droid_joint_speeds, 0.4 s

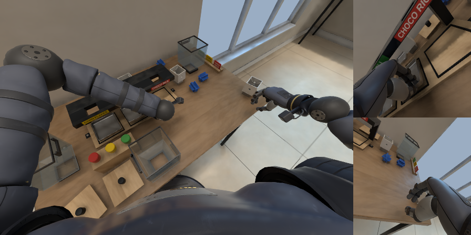R joints -57 60 48 130 62 -39 10, 400 -410 852, 25 4 -97, 95 16 26, 16, tips 15 31 124, 24 63 125, 7 62 125, -10 40 66, -22 39 59. L joints 94 6 -125 106 54 -99 132, 488 84 777, 9 31 -95, -87 -44 -22, 0, tips 14 -40 123, 23 -51 124, 6 -52 125, -10 -43 56, -21 -38 54. Torso joints 609. Base. Camera 117 -11 1306, 52 -8 -85, -16 -99 0

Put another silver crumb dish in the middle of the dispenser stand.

[0.00, 0.00, 0.00, 0.00, 0.00, 0.00, 0.00, 0.83, 0.000, 0.000, 0.000, 0.000, 0.000, 0.000, 0.000, 0.000, 0.000, 0.000, 0.000, 0.000, 0.000, 0.000, 0.000, -0.02, -0.01, -0.01, -0.01, -0.01, -0.01, 0.02, 1.00, 0.000, 0.000, 0.000, 0.000, 0.000, 0.000, 0.000, 0.000, 0.000, 0.000, 0.000, 0.000, 0.000, 0.000, 0.000, 0.000, 0.000, 0.000, 0.000]
